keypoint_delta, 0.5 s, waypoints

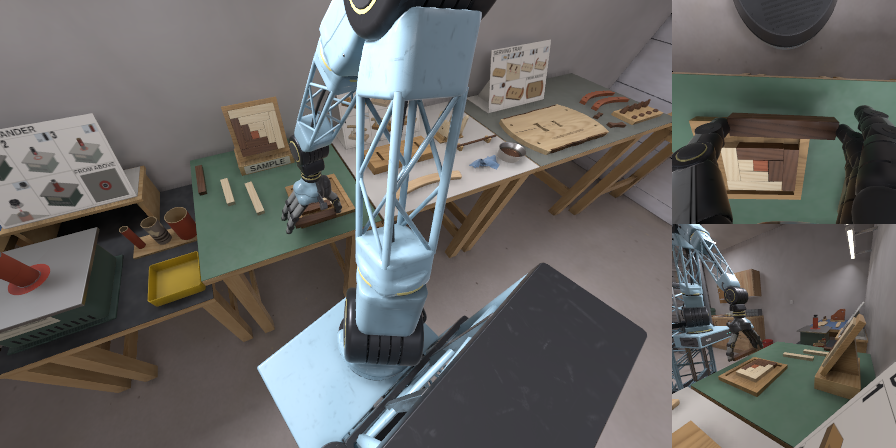R -73 676 563, -1 100 0, -93 -1 -37, 144, tips 0 -85 176, 30 100 174, 0 82 178, -30 100 174. Base. Camera 748, 0 79 61, 100 0 0

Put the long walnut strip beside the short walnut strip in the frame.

R522508558487500495516501502t500512503i500495502m500480504r500494503 B500500500
